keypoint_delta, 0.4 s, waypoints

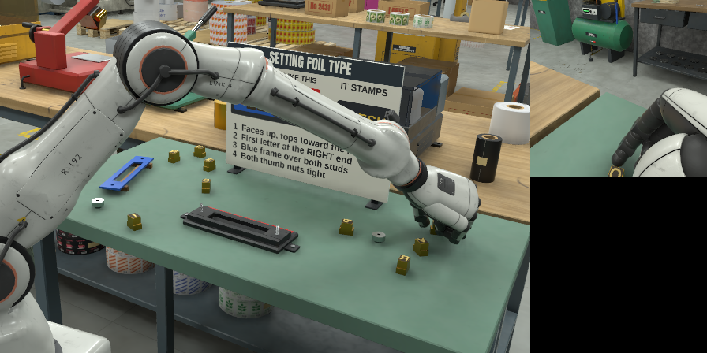R 371 526 1109, 10 82 57, 99 0 -17, 15, tips 21 41 177, 22 94 178, 9 62 105, -14 57 93, -30 55 85. Base. Camera 553, 2 37 93, 100 -4 0

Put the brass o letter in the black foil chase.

R500499500509501498490501501t500507500i500492500m500499500r500500499l500500500 B500500500
